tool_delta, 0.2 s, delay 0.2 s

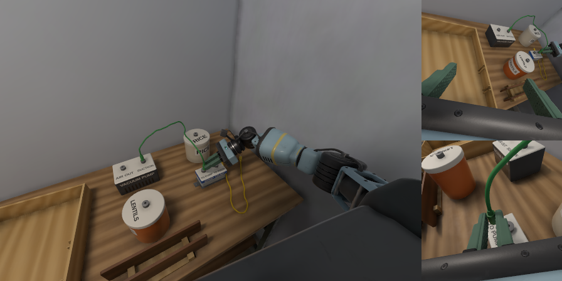R -16 514 475, -83 50 -25, -29 0 96, 13. L -496 329 12, 19 51 84, 95 -30 -3, 110. Base. Head -20 39. Camera 635, 0 63 78, 100 0 0

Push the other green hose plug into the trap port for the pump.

R491524504499500499487 L500500500 B500500500
